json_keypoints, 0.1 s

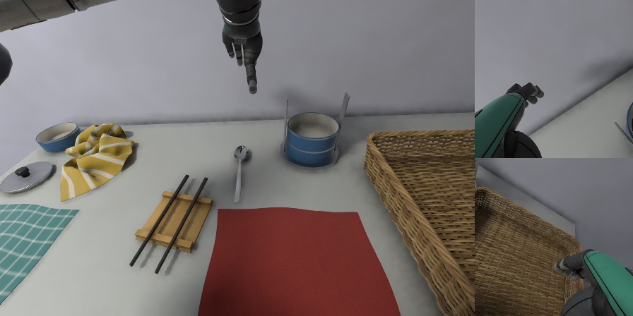R 391 -379 242, 0 0 -100, 100 1 0, 96, tips 15 -12 123, 21 106 124, 4 106 125, -13 107 122, -28 104 102. L 648 168 198, 0 1 -100, -95 -30 0, 96, tips 15 36 106, 21 -130 107, 5 -130 109, -13 -131 104, -31 -125 83. Base. Head 20 26. Camera 202 30 369, 70 31 -64, 33 -94 -9
{"right": {"points": [391.6, -379.0, 361.7, 333.3, -379.3, 241.8, 449.3, -378.2, 241.6], "thumb": [15.0, -12.0, 123.1], "index": [21.1, 105.7, 124.2], "middle": [3.9, 106.3, 125.3], "ring": [-12.5, 106.7, 121.6], "little": [-28.1, 104.4, 102.2]}, "left": {"points": [648.2, 167.2, 318.5, 592.7, 151.0, 198.4, 703.4, 185.7, 198.6], "thumb": [15.1, 36.5, 105.6], "index": [21.1, -129.9, 106.8], "middle": [4.6, -129.9, 108.6], "ring": [-12.8, -131.0, 104.4], "little": [-30.7, -125.1, 83.3]}, "base": [0.0, 0.0, 0.000], "head": [0.349, 0.452]}

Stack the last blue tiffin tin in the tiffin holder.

{"right": {"points": [390.7, -378.0, 362.4, 332.6, -378.5, 242.4, 448.6, -377.4, 242.3]}, "left": {"points": [647.5, 168.1, 318.8, 592.1, 151.8, 198.7, 702.8, 186.5, 198.9], "thumb": [15.2, 36.4, 105.5], "index": [21.0, -129.9, 106.8], "middle": [4.6, -129.9, 108.5], "ring": [-12.7, -130.3, 104.0], "little": [-30.3, -125.2, 83.2]}, "base": [-10.3, 51.0, 0.021], "head": [0.349, 0.454]}
